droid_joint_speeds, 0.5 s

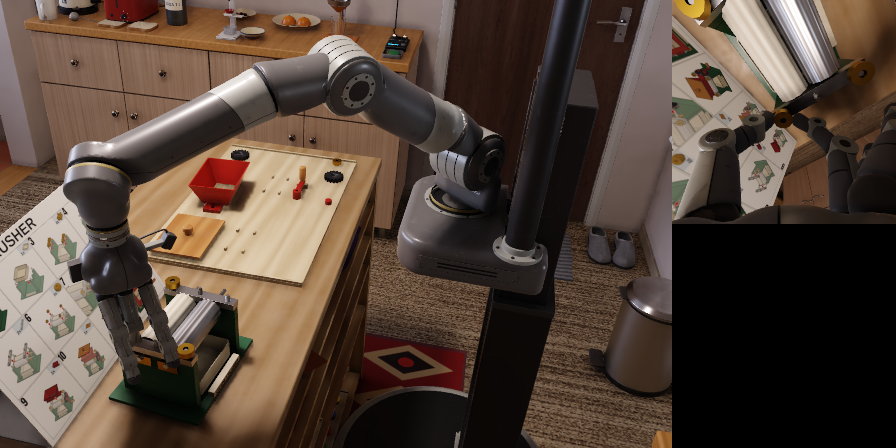R joints -52 50 -11 60 -15 83 -122, 548 508 145, 0 0 -100, -76 65 0, 23, tips 0 -25 176, 30 125 156, 0 22 178, -30 125 157. Torso joints 798. Base. Camera 36 1229 877, 19 -82 -53, -97 -25 4

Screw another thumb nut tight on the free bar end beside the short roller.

[0.00, 0.00, 0.00, 0.00, 0.00, 0.00, 0.00, 0.97, 0.000, 0.035, -0.016, 0.000, -0.023, 0.019, 0.000, -0.054, -0.026, 0.000, -0.021, 0.017, 0.000, 0.000, 0.000, 0.000]
